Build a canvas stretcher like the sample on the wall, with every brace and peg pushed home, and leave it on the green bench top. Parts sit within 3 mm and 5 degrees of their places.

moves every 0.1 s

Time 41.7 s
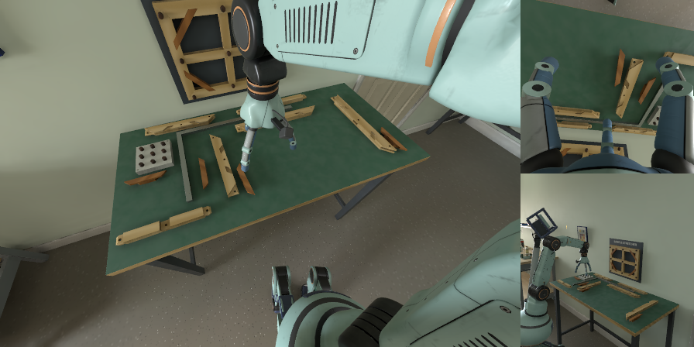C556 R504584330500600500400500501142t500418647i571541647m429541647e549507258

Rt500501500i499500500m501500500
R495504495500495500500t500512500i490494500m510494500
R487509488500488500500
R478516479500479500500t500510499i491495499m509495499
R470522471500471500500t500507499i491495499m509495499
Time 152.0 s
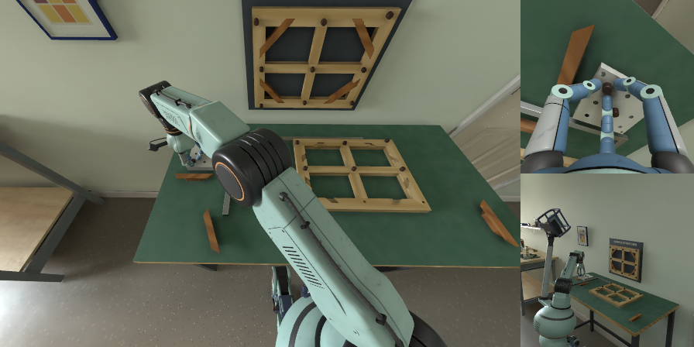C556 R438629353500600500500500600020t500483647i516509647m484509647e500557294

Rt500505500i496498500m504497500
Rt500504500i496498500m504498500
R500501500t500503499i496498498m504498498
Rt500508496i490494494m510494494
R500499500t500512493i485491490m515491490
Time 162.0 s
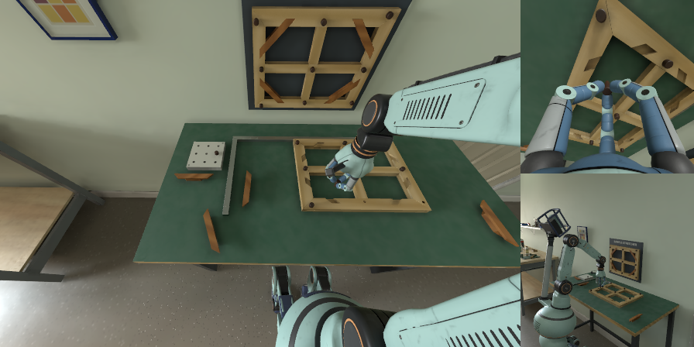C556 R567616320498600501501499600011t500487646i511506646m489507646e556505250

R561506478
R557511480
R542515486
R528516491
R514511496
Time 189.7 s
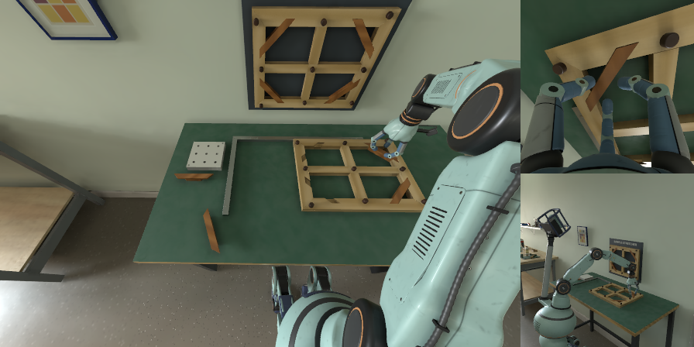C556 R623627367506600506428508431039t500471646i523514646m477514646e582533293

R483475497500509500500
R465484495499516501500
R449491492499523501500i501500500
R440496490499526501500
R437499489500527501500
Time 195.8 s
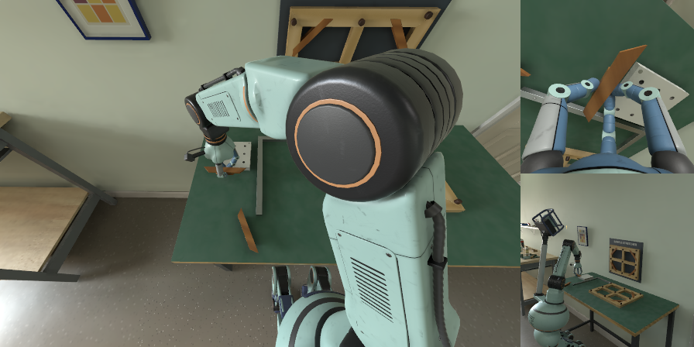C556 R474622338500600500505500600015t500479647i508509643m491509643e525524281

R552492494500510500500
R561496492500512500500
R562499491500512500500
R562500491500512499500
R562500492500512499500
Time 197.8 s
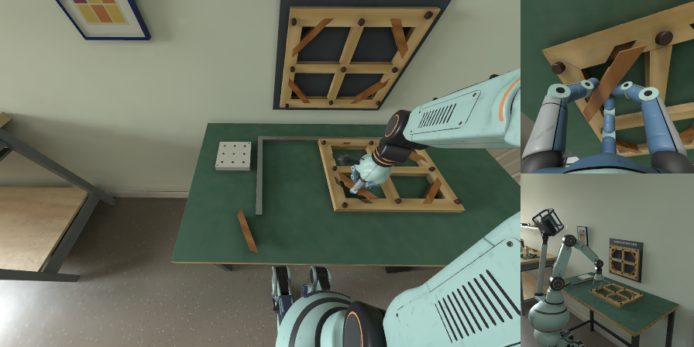C556 R584627324501600502571498570015t500479647i508509643m491509643e560508261

R500500500
R500501500500500499500
R500507499
R499512498501500499500
R500513499
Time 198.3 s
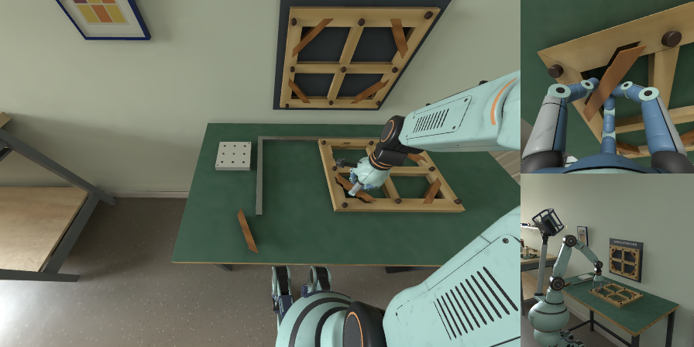C556 R583630323502600502571497570015t500479647i508509643m491509643e560509262

R500510500501500499500
R500507500
R499504500
R499502499
R499502499
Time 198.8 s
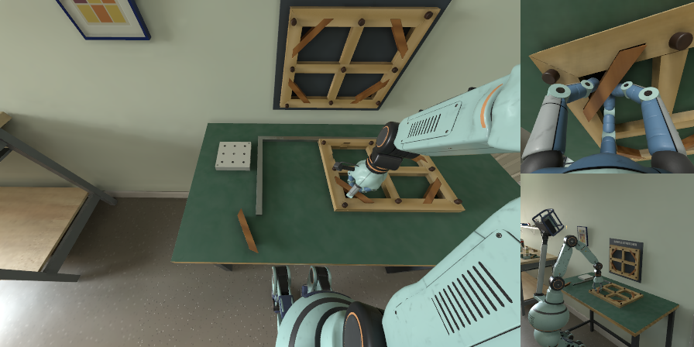C556 R583633323503600503571496570015t500479647i508509643m491509643e561509264

R500503499498500503500
R501504500495500506500
R501504501494500506500
R501504502495500505500
R500502501497500503500
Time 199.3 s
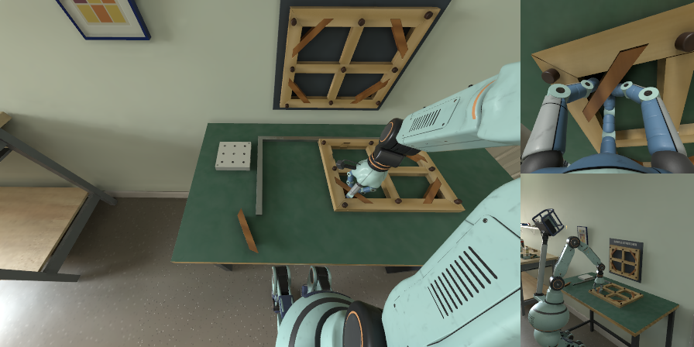C556 R583635323494600495571508570015t500479647i508509643m492509643e564512269

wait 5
R501501499
hold
hold
hold
R500502500
Rt500511495i497494498m503495498
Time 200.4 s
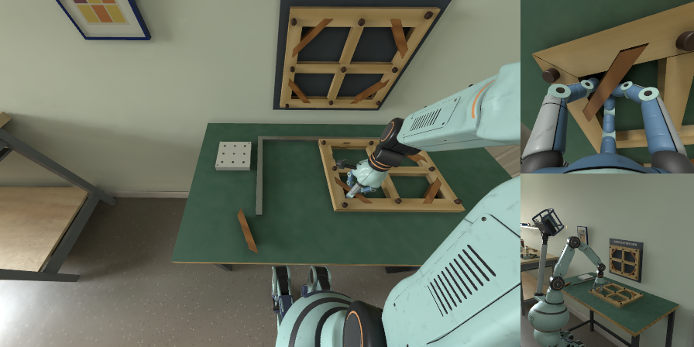C556 R583635323494600494571508570015t500479646i508510643m492510642e564512269

Rt500507497i501497500m499497500
R501501500t500499499i510502503m490502503
R501500501t500494500i515505504m485505504
R501500501t500493501i516505504m484505504
R501499501t500494500i511504502m489504502
R501497500t500497500i508502501
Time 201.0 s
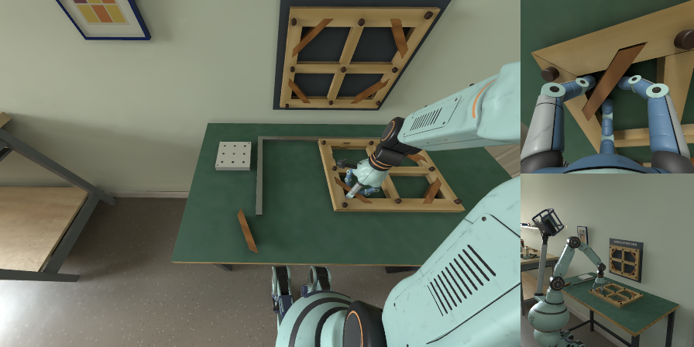C556 R584634323494600494571508570041t500471647i524514646m476514646e564512269

R500487500t500499500i505502501m495501501
R499475500t500501500i501500500m499500500
R495471499500501500500t500501500i499500500m501500500
R488474496500502500500i498499500
R472482489500504499500
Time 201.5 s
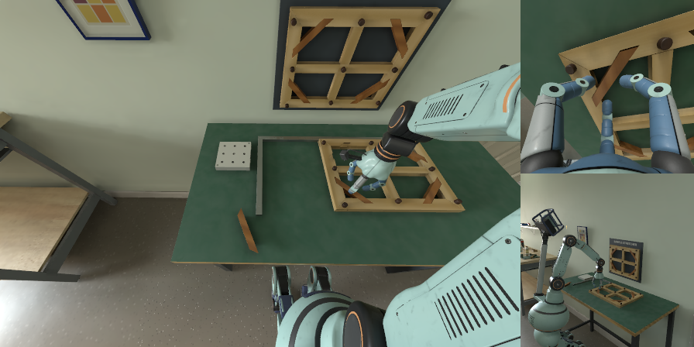C556 R580622322494600495572508569042t500471647i525514647m475515647e561509261

R456489483501505499500m501499500
R447495480501506499500
R444499479501506500500
R442500479501506500500
R441500478500507500500
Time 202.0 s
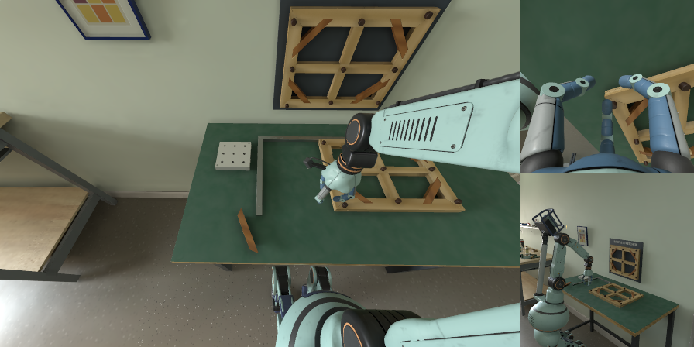C556 R551620311497600498580504560041t500471647i525514647m475514647e555504246

R441500477500507500500
R442500478501507500500
R442500478501506500500
R441501478500506501500
R441501478500507501500
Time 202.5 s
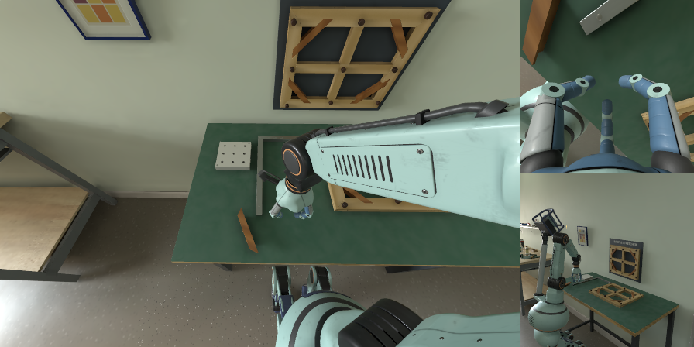C556 R520621299499600499587501550041t500471647i525514647m475514647e558504242

R441502478500507500500
R443507478500506500500
R448512480500506501500
R461515485500505501500
R476515491
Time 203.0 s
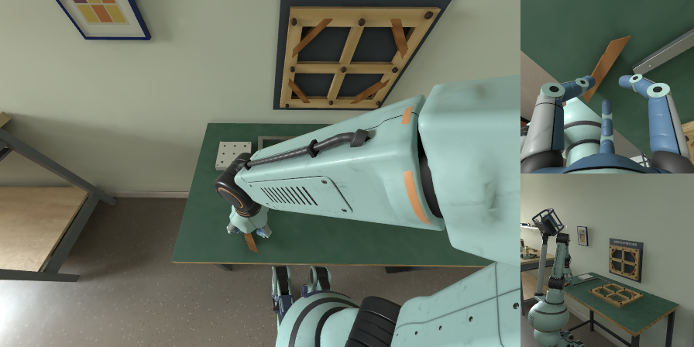C556 R496625289501600500591499541041t500471647i525514647m475514647e550506252

R488509496500501501500
R496503499
hold
hold
R501508501499501500500
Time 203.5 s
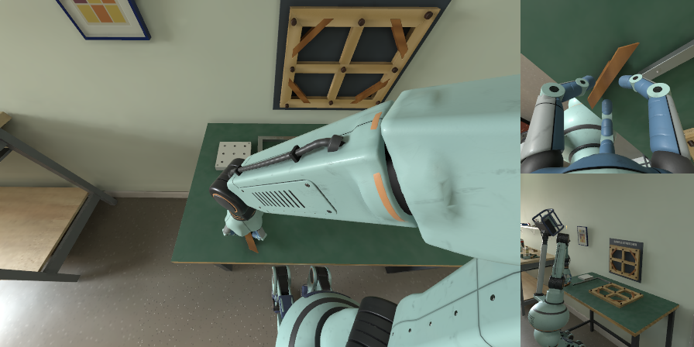C556 R494627288500600500592500540041t500471647i525514647m475514647e547506253

R501516502
R501518502
R500516501t500506500i494497500m505497500
R500509500t500512500i489494500m511494500
Rt500507500i494497500m506497500
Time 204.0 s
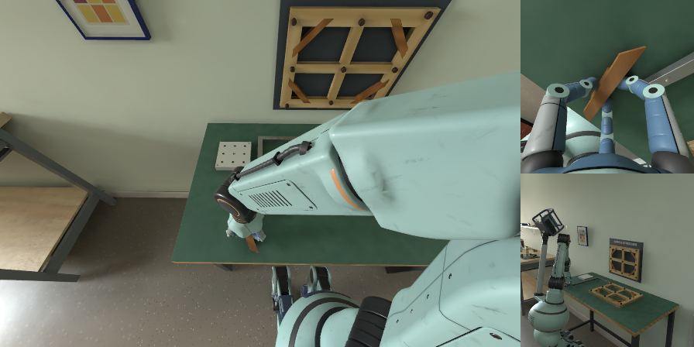C556 R494635289500600500592500539028t500478647i519511647m481511647e543508258

R500500500500500501500t500504498i494497497m506497497
Rt500507496i492494495m508494495
Rt500511494i489491493m511492493
R500498500t500510496i491493495m509493495
R500487500t500511496i493493496m507493496
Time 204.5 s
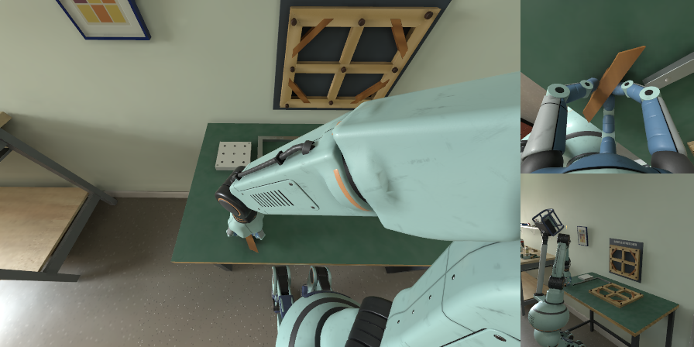C556 R494634289500600499592501539016t500478646i509509643m491509643e543508257

R501475501500501500500t500512495i496493497m503493498
R507472505500504500500i498493499m501494499
R516476513500507499500
R529485525500511499500t500511495i496494497m504494497
R540493536500515500500
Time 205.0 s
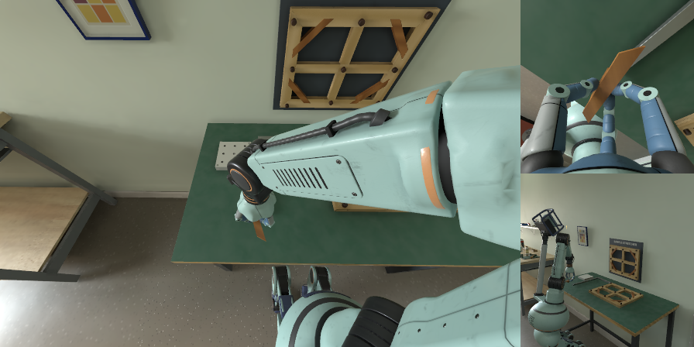C556 R503622297499600500596501527015t500478646i508509643m491509643e552505251

R547497541500518499500
R549499542500518499500
R550501543501518499500
R550501543501518498500
R550501543501519498500
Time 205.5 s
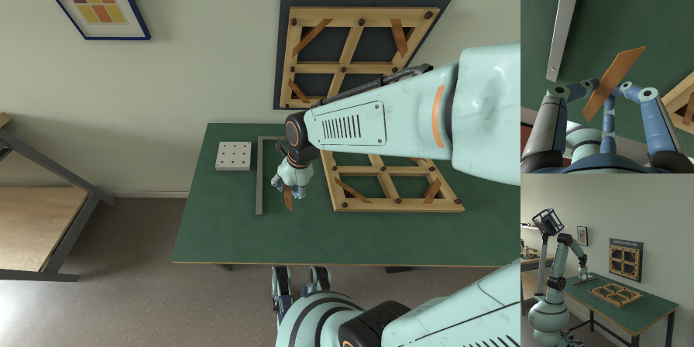C556 R529622319499600499600501493015t500478646i508509643m492509643e553506255

R550501542501519498500
R550501543501518498500
R549501543500518499500
R550501542500518499500
R550501542501518498500
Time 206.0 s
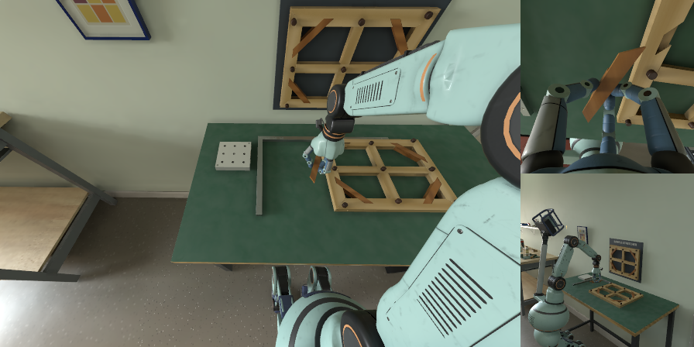C556 R555622342500600499592500460015t500478646i508509643m492509643e555512269

R549501543501518498500
R549502543501518499500
R548506541500518499500
R544510538500517499500
R534513530501513499500
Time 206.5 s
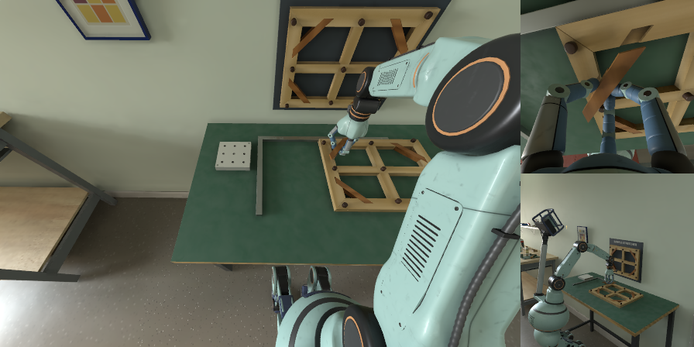C556 R580624364500600498574499433015t500478646i508509643m492509643e563523287

R521514519501508499500
R510509509501504499500
R503504503
hold
hold
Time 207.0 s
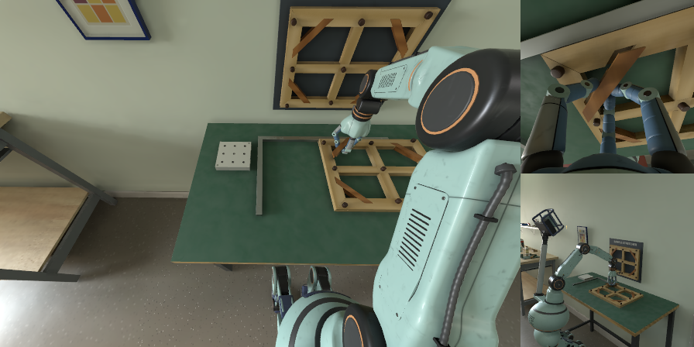C556 R584627368501600499570499429015t500478646i508509643m492509643e566528292

R499503499499500498500
R498506498498500497500
R498510498498500498500
R498513499498500499500i498493498m503493498
R499510500499500499500
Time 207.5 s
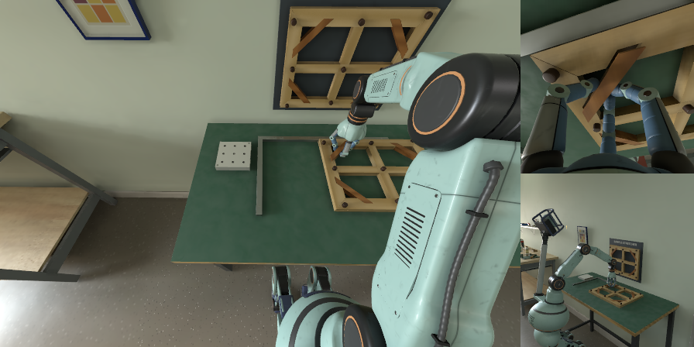C556 R583632367504600496570494429015t500478646i508509643m492509643e566530294

R500505501
R500502501
R499502501
R499503500503500503500
R500504499505500506500
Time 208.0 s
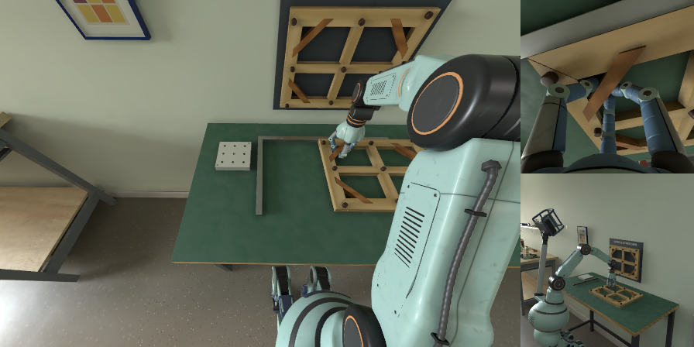C556 R583634367502600499570498429015t500478646i508509643m492509643e566530294

R502503499506500506500
R501503499505500505500
R501502499503500503500
hold
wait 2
R500500500t500510496i499495498m501496498
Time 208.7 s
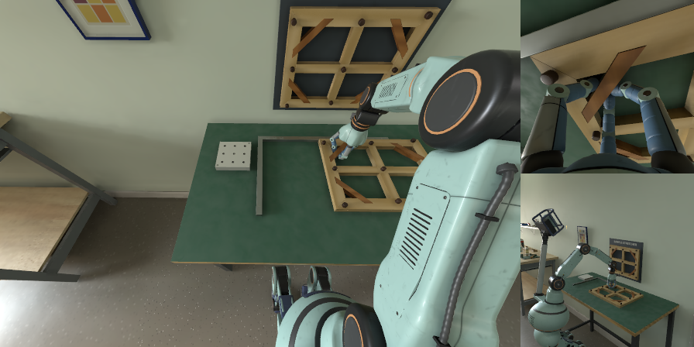C556 R583635367496600504570506429015t500478646i508509643m492509643e568528292

R500499500t500504498i506500501m494500501
Rt500496500i514504503m486504503
R501498499t500494500i516505504m484505504
Rt500494500i515505503m485505503
R501496499i507503501m493503501
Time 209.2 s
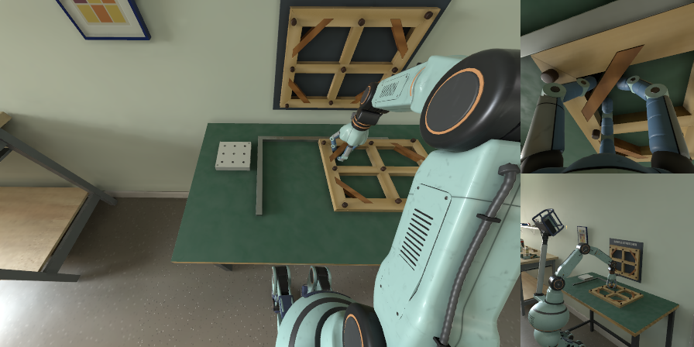C556 R583634367496600504570506429038t500472646i523513646m477513646e567528292

R500486500t500499500i502501500m498501500
R500473500
R501459500
R503447500499500499500t500494500i505503500m495503500
R508443500t500486500i512507500m488507500
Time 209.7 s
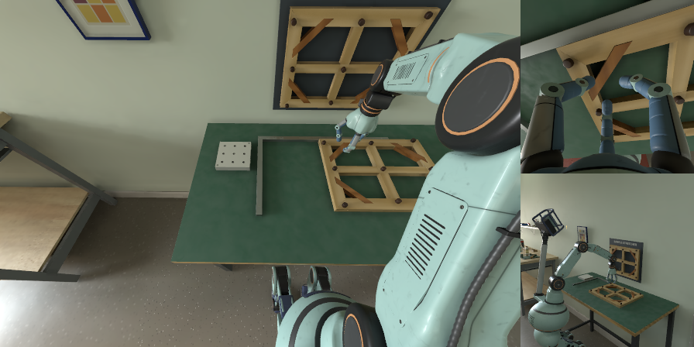C556 R584617367496600504570506429044t500470646i526515647m474515646e566523286

R516445500499500499500
R530455500498500499500
R543468500498500499500
R553484500498500499500
R558496499
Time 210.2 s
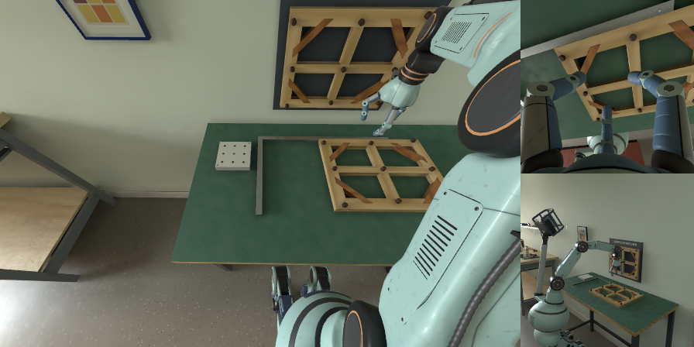C556 R602596367498600502570503429069t500457646i537521647m463521646e572523286

R559501500499500498500
R555501500499500498500
R543501499
R530501499499501499500
R514501500
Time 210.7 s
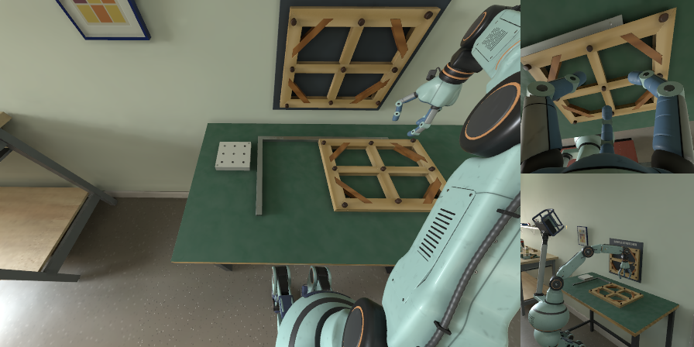C556 R627596367499600500570501429070t500457646i537521647m463521646e585533291

R504500500
hold
R500500500
hold
hold
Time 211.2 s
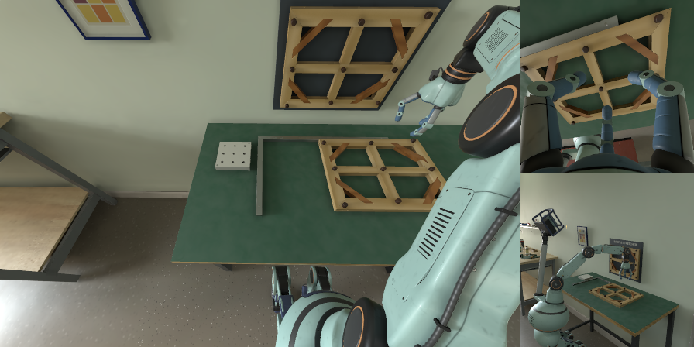C556 R628596367500600500570500428070t500457646i537521647m463521646e585533292

hold
hold
hold
hold
hold
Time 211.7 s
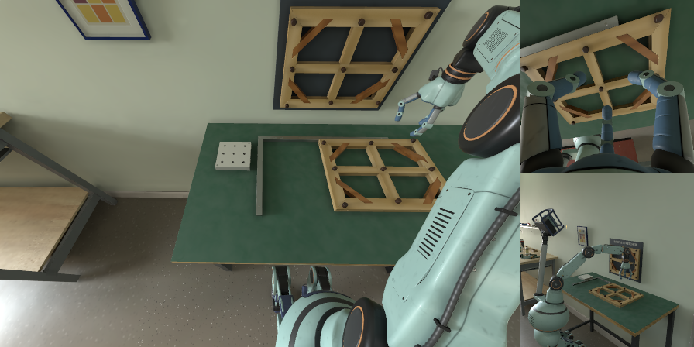C556 R628596367500600500570500428070t500457646i537521647m463521646e585533292

hold
hold
hold
hold
hold
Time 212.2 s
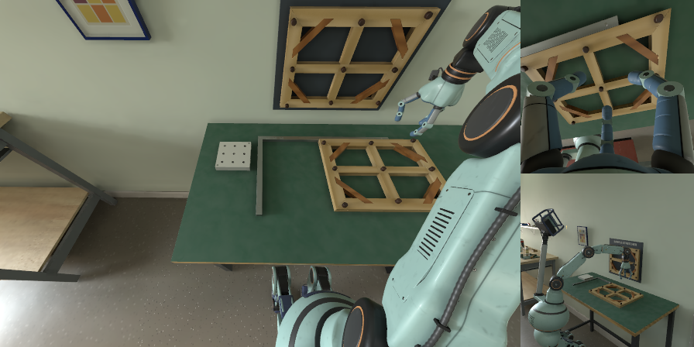C556 R628596367500600500570500428070t500457646i537521647m463521646e585533292

done
